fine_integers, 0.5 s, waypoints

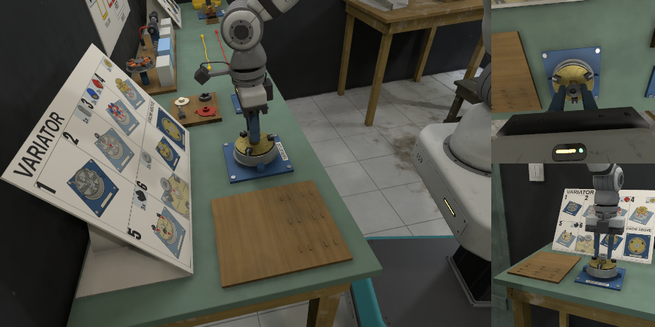R 571 -8 70, -1 0 -100, 22 -98 -1, 29. Camera 531 534 451, 9 -75 -66, -100 -4 -9
57054,-790,7009,-31167,-3474,134,2930

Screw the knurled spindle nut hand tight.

57030,-834,7039,-30323,-8062,143,4430
